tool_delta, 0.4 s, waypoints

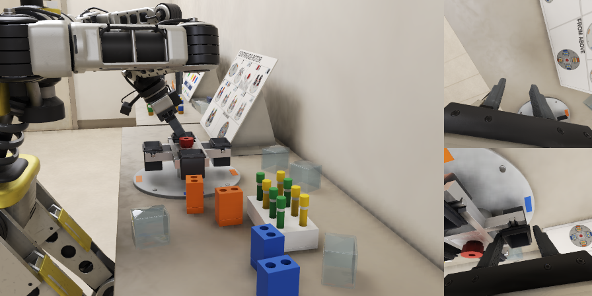R -98 284 1080, 49 87 10, -20 0 98, 56. L -151 196 1289, 0 100 0, 91 0 -40, 46. Base. Camera 367, 0 28 96, 100 0 0

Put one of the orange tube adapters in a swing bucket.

R483494469500502501500 L500500500 B500500500
